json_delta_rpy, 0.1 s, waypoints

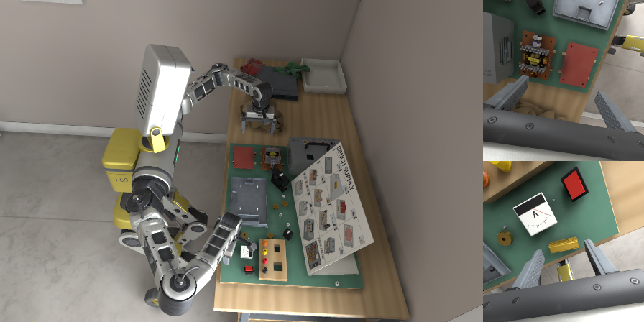R 313 -234 870, 0 0 -100, -23 -97 0, 67. L 404 252 1018, 0 0 -100, -100 0 0, 110. Base. Camera 315 -741 1988, 2 64 -76, 100 3 5

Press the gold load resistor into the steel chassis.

{"right": {"position": {"x": 0.1, "y": -0.1, "z": -18.3}, "rotation": {"roll": -0.2, "pitch": 0.3, "yaw": 0.5}}, "left": {"position": {"x": 0.1, "y": 0.5, "z": 0.0}, "rotation": {"roll": -0.1, "pitch": -0.1, "yaw": 0.3}}}
